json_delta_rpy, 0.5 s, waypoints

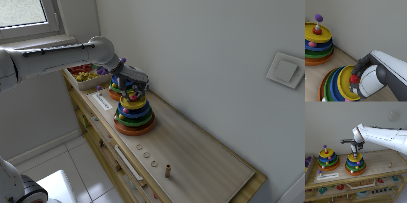R 568 180 168, 0 1 -100, 100 -2 0, 28, tips 21 41 177, 33 90 177, 8 91 178, -14 61 79, -31 59 72. Base. Camera 215 -412 663, 50 62 -61, 79 -61 2

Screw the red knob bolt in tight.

{"arm": {"position": {"x": 0.8, "y": 0.7, "z": -2.7}, "rotation": {"roll": -0.5, "pitch": -0.6, "yaw": -43.9}, "grip": 0.09, "thumb": {"thumb_x": 1.5, "thumb_y": 17.4, "thumb_z": -4.3}, "index": {"index_x": -1.0, "index_y": -6.0, "index_z": -1.7}, "middle": {"middle_x": 0.3, "middle_y": -7.1, "middle_z": -2.4}, "ring": {"ring_x": -0.4, "ring_y": -0.4, "ring_z": 0.2}, "little": {"little_x": 0.8, "little_y": -0.4, "little_z": 0.8}}, "base": {"forward": -0.1, "left": 0.0, "turn_left": 0.0}}
